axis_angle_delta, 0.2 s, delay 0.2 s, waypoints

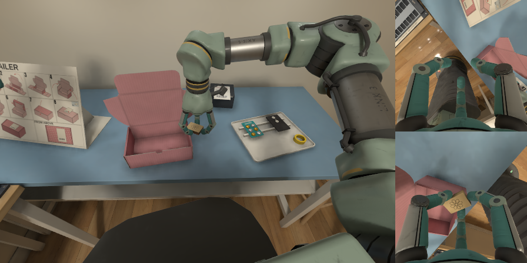R 474 -121 130, 0 0 -100, -97 25 0, 34, tips 0 -27 146, 19 11 145, -22 13 146. L 460 298 344, 17 0 -99, 92 -34 16, 44, tips 0 30 147, 25 -15 147, -26 -15 147. Base. Head -15 46. Camera 103 -20 512, 67 -18 -72, -26 -97 0

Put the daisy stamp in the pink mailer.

right position: 3.6 7.4 -1.7; rotation: 0.83 -0.53 -0.17 0.2; gripper: 1.9; thumb: 0.0 0.7 -0.2; index: -0.1 0.0 0.0; middle: 0.7 -0.8 -0.4
left position: 0.0 0.1 -0.1; rotation: 0.56 -0.40 -0.72 0.4; gripper: 4.4; index: 0.1 0.0 0.0; middle: -0.1 0.0 0.0
base: 0.0 0.0 0.0
